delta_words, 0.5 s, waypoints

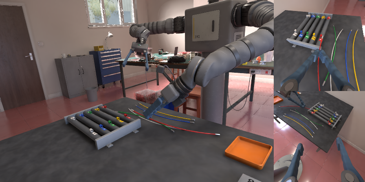R -22 148 1011, -25 73 -64, -96 -25 10, 124. L 18 274 606, -68 66 32, 58 20 79, 0. Camera 339, -3 28 96, 100 9 0

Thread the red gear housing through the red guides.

R right 0 tipaway 0 L left 12 down 9 near 5 tipaway 0
